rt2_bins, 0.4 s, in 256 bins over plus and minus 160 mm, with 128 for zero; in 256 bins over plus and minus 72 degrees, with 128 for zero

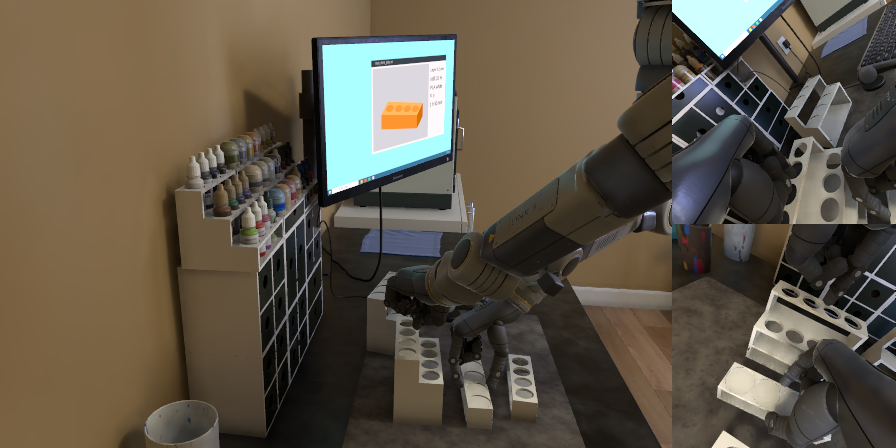R 396 72 42, 1 28 -96, 100 6 3, 19, tips 15 23 124, 15 69 126, 7 45 63, -10 43 56, -22 42 51. L 490 80 138, 18 -27 -95, -52 79 -33, 0, tips 21 -44 81, 18 -48 125, 6 -44 74, -10 -40 66, -22 -39 60. Camera 469 880 537, 17 -94 -29, -98 -18 -1

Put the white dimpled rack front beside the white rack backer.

0 128 128 125 128 128 128 244 128 127 128 128 129 128 128 128 128 128 128 128 128 128 128 128 128 128 128 128 128 255 128 128 128 128 128 128 128 128 128 128 128 128 128 128 128
